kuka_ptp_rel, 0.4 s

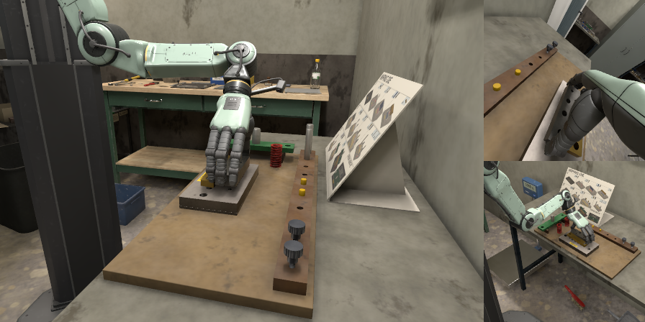R joints -60 18 73 -38 -95 95, 451 378 72, 3 0 -100, 80 -60 2, 115, tips 19 -18 144, 30 140 141, 7 139 143, -17 129 143. Torso joints 839. Base. Camera 1065 107 321, -86 39 -33, 41 91 2

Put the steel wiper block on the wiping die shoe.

PTP_REL {A1 0.19, A2 0.17, A3 -0.05, A4 0.01, A5 -0.02, A6 -0.25}
SET_thumb({thumb_x 0.5, thumb_y -39.8, thumb_z -4.7})
SET_index({index_x 1.7, index_y 33.6, index_z -9.6})
SET_middle({middle_x 0.8, middle_y 19.4, middle_z -4.2})
SET_ring({ring_x -1.1, ring_y 6.7, ring_z -3.0})
